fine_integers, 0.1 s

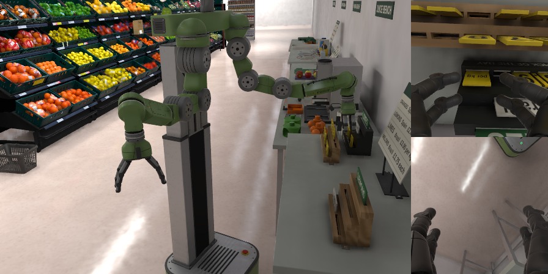R 159 -659 1066, 0 0 -100, 64 77 0, 126, tips 18 -74 147, 18 74 147, -18 74 147, -18 -74 147. L 593 396 979, 10 4 -99, -32 95 0, 53, tips 18 35 137, 18 -34 135, -18 -34 135, -18 34 135. Base. Camera 930 -1438 1601, -51 79 -34, 85 53 -4
15894,-65910,106597,-10653,-29543,-9,12610,1842,-7385,14667,1842,7366,14673,-1842,7367,14673,-1842,-7366,14673,59266,39641,97867,-4917,29939,294,5287,1832,3521,13659,1842,-3367,13530,-1842,-3359,13526,-1842,3369,13537,0,0,0

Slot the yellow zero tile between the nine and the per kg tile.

15878,-65887,106613,-10657,-29551,-8,12610,1842,-7381,14668,1842,7362,14675,-1842,7362,14675,-1843,-7362,14675,57169,41658,99827,-4927,29966,285,4435,1832,2921,13459,1842,-3367,13630,-1842,-3359,13626,-1842,3369,13637,0,0,1
